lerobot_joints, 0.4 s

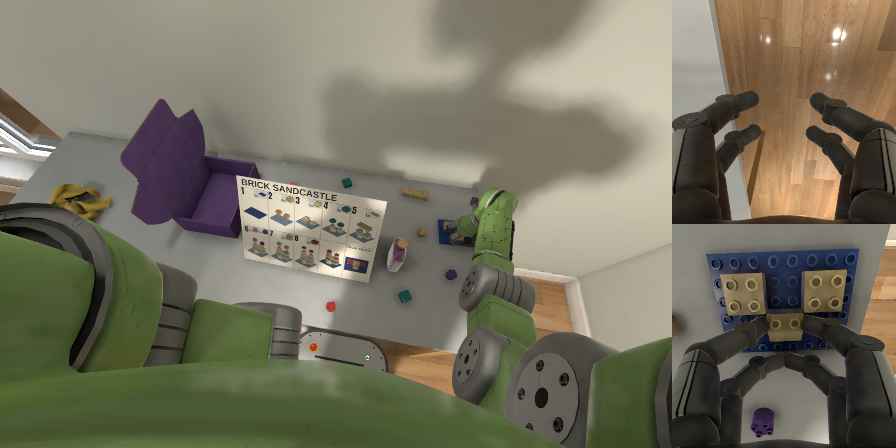R joints 18 12 33 31 156 85 -135, 542 -339 24, 8 -1 -100, 5 -100 2, 24, tips 18 -19 145, 18 22 146, -18 5 140, -18 -5 140. L joints 98 -32 60 89 110 160 11, 34 507 220, 0 0 -100, -100 0 0, 46, tips 18 31 147, 18 -31 147, -18 -31 147, -18 31 147. Torso joints 833. Base. Camera 89 14 880, 45 8 -89, 17 -98 0
{"right_j1.pos": 17.5, "right_j2.pos": 11.8, "right_j3.pos": 33.2, "right_j4.pos": 31.0, "right_j5.pos": 156.2, "right_j6.pos": 85.1, "right_j7.pos": -135.5, "right_grip.pos": 19, "right_thumb_x.pos": 18.4, "right_thumb_y.pos": -18.6, "right_thumb_z.pos": 145.4, "right_index_x.pos": 18.4, "right_index_y.pos": 21.6, "right_index_z.pos": 145.6, "right_middle_x.pos": -18.4, "right_middle_y.pos": 4.8, "right_middle_z.pos": 140.2, "right_ring_x.pos": -18.4, "right_ring_y.pos": -4.8, "right_ring_z.pos": 140.2, "left_j1.pos": 98.2, "left_j2.pos": -32.1, "left_j3.pos": 60.3, "left_j4.pos": 88.7, "left_j5.pos": 109.6, "left_j6.pos": 159.7, "left_j7.pos": 11.3, "left_grip.pos": 36, "left_thumb_x.pos": 18.4, "left_thumb_y.pos": 30.8, "left_thumb_z.pos": 146.5, "left_index_x.pos": 18.4, "left_index_y.pos": -30.8, "left_index_z.pos": 146.6, "left_middle_x.pos": -18.4, "left_middle_y.pos": -30.8, "left_middle_z.pos": 146.6, "left_ring_x.pos": -18.4, "left_ring_y.pos": 30.9, "left_ring_z.pos": 146.6, "t1.pos": 833.4, "forward.pos": 0.0, "left.pos": 0.0, "turn_left.pos": 0.0}

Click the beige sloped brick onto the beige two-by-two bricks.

{"right_j1.pos": 17.4, "right_j2.pos": 10.0, "right_j3.pos": 34.8, "right_j4.pos": 32.2, "right_j5.pos": 155.8, "right_j6.pos": 86.1, "right_j7.pos": -135.7, "right_grip.pos": 20, "right_thumb_x.pos": 18.4, "right_thumb_y.pos": -19.6, "right_thumb_z.pos": 145.4, "right_index_x.pos": 18.4, "right_index_y.pos": 22.7, "right_index_z.pos": 146.4, "right_middle_x.pos": -18.4, "right_middle_y.pos": 6.3, "right_middle_z.pos": 140.5, "right_ring_x.pos": -18.4, "right_ring_y.pos": -6.2, "right_ring_z.pos": 140.5, "left_j1.pos": 98.2, "left_j2.pos": -32.2, "left_j3.pos": 60.8, "left_j4.pos": 88.5, "left_j5.pos": 109.5, "left_j6.pos": 159.9, "left_j7.pos": 11.1, "left_grip.pos": 36, "left_thumb_x.pos": 18.4, "left_thumb_y.pos": 30.5, "left_thumb_z.pos": 146.1, "left_index_x.pos": 18.4, "left_index_y.pos": -31.1, "left_index_z.pos": 146.6, "left_middle_x.pos": -18.4, "left_middle_y.pos": -31.1, "left_middle_z.pos": 146.6, "left_ring_x.pos": -18.4, "left_ring_y.pos": 31.2, "left_ring_z.pos": 146.6, "t1.pos": 832.7, "forward.pos": 0.0, "left.pos": -0.1, "turn_left.pos": 0.0}
